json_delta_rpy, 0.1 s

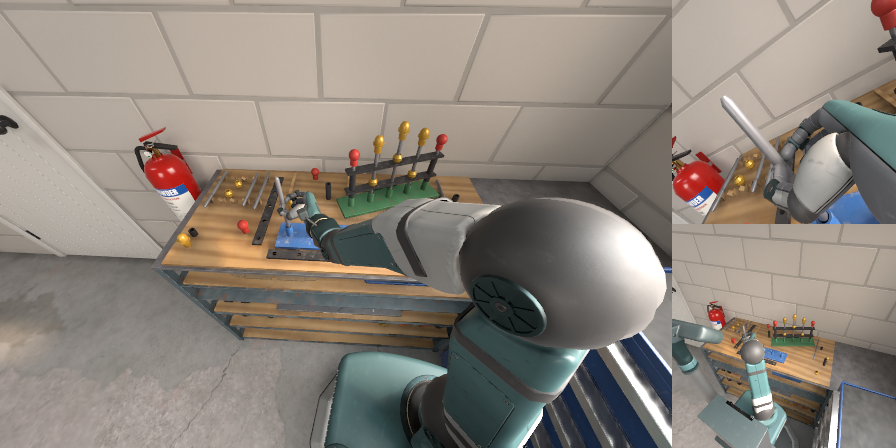R 427 437 160, 10 96 -24, 99 -10 0, 2, tips 18 34 107, 19 56 108, 6 45 62. Base. Head 13 49. Camera 16 190 595, 64 14 -75, 22 -98 0

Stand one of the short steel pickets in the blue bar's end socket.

{"arm": {"position": {"x": 0.0, "y": 0.1, "z": -9.3}, "grip": 0.00}}
